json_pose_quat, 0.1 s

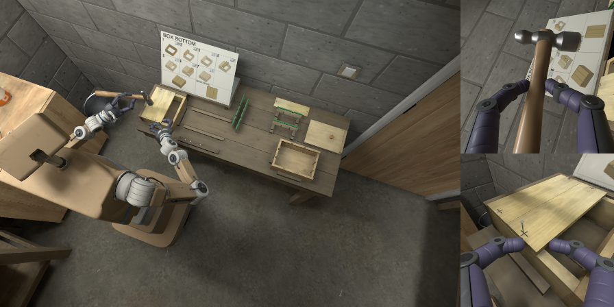R 436 -64 66, 64 64 -42, 71 -71 0, 28, tips 0 -23 130, 0 22 131. L 448 46 239, 79 -58 21, -3 -37 -93, 16, tips 0 17 145, 0 -16 146. Base. Camera -14 -662 1385, 29 12 -95, 35 -94 -1
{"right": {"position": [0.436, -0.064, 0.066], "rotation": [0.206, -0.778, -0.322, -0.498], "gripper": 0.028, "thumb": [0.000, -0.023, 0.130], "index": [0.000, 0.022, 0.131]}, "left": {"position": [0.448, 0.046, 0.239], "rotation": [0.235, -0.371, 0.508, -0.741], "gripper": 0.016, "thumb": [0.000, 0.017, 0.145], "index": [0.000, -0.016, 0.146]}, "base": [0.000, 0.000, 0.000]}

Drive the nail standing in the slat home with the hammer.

{"right": {"position": [0.436, -0.063, 0.066], "thumb": [0.000, -0.022, 0.130], "index": [0.000, 0.022, 0.132]}, "left": {"position": [0.437, 0.046, 0.242], "rotation": [0.260, -0.349, 0.509, -0.743], "gripper": 0.001, "thumb": [0.000, -0.011, 0.131], "index": [0.000, 0.021, 0.123]}}
